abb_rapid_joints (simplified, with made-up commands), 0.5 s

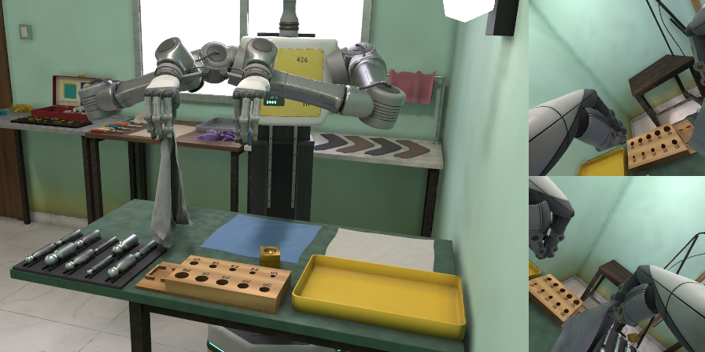R joints 40 65 -30 132 33 -86 69, 637 -310 1067, 30 1 -95, 94 -15 30, 0, tips 17 43 135, 26 55 136, 6 51 135, -11 51 132. L joints 77 15 -62 97 23 -93 77, 689 -137 1074, 31 -4 -95, -94 12 -31, 0, tips 17 -41 135, 24 -52 135, 7 -55 136, -11 -56 132. Torso joints 698. Base. Camera 1780 -116 1303, -96 3 -28, 2 100 2
T_ROB_R: MoveAbsJ [39.5,65.0,-30.5,131.5,32.6,-85.7,69.1], v10, fine, tool0;
T_ROB_R: g_MoveTo 0.0;
T_ROB_R: Set_thumb [17.2,43.2,135.1];
T_ROB_R: Set_index [26.3,54.7,135.8];
T_ROB_R: Set_middle [6.1,51.3,135.1];
T_ROB_R: Set_ring [-11.2,51.5,131.8];
T_ROB_L: MoveAbsJ [76.7,15.2,-61.6,97.1,22.8,-93.1,77.0], v10, fine, tool0;
T_ROB_L: g_MoveTo 0.0;
T_ROB_L: Set_thumb [16.9,-41.5,135.3];
T_ROB_L: Set_index [24.3,-51.8,134.9];
T_ROB_L: Set_middle [6.9,-54.6,135.6];
T_ROB_L: Set_ring [-11.0,-55.6,131.7];
Set_torso [698.0];
Set_base [0.0,0.0,0.0];

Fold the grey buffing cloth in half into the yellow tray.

T_ROB_R: MoveAbsJ [41.8,64.6,-32.2,131.7,31.8,-88.1,68.2], v20, fine, tool0;
T_ROB_R: Set_thumb [19.6,62.7,127.3];
T_ROB_R: Set_index [22.3,42.4,131.2];
T_ROB_R: Set_middle [5.8,46.4,132.6];
T_ROB_R: Set_ring [-11.2,51.8,131.7];
T_ROB_L: MoveAbsJ [77.0,13.9,-61.8,95.3,21.8,-95.8,79.1], v20, fine, tool0;
T_ROB_L: Set_thumb [18.0,-44.7,134.5];
T_ROB_L: Set_index [25.4,-55.8,134.9];
T_ROB_L: Set_middle [6.9,-54.7,135.6];
T_ROB_L: Set_ring [-11.0,-55.7,131.7];
Set_base [0.0,0.1,0.0];
